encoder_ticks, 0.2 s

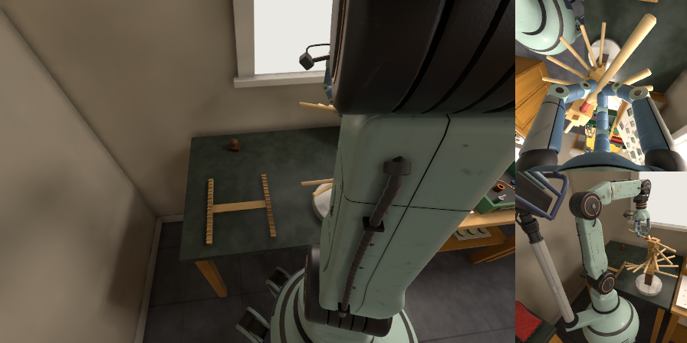R joints 64 -6 101 0 88 4, 132 -300 385, -20 5 -98, 36 -92 -12, 6, tips 0 -15 146, 5 6 142, -6 6 143. Torso joints 220. Base. Head -52 51. Camera 22 150 682, 39 -49 -78, -79 -62 0
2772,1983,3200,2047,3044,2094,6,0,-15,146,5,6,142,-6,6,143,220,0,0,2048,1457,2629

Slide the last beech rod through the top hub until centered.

2771,1984,3200,2046,3044,2095,0,0,-4,140,0,-1,138,1,-1,138,220,0,0,2048,1457,2629
